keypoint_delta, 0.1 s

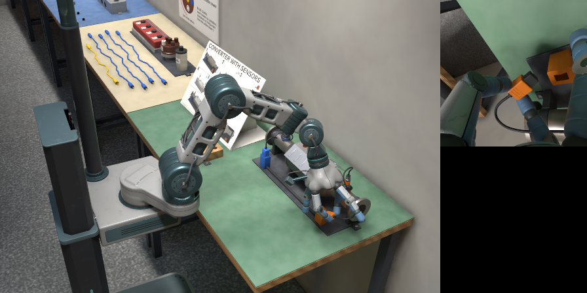R 335 1027 1125, 28 90 -32, 72 2 70, 17, tips 0 -17 158, 102 0 153, 0 20 158, -102 0 154. Base. Camera 1118, 0 57 82, 100 0 0

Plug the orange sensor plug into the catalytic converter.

R514516511513498505494496483t500506497i500500500m500490496r500500500 B500500500
